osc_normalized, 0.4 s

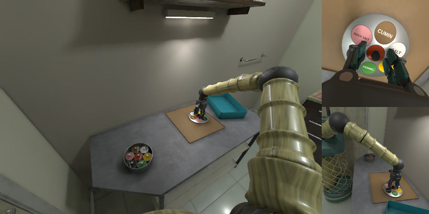R 778 -662 40, 0 0 -100, 99 11 0, 56. Base. Camera 132 -34 719, 76 -30 -58, -37 -93 0

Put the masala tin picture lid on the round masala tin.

[0.001, -0.002, 0.000, 0.000, -0.008, 0.000, 0.72, 0.000, 0.000, 0.000]
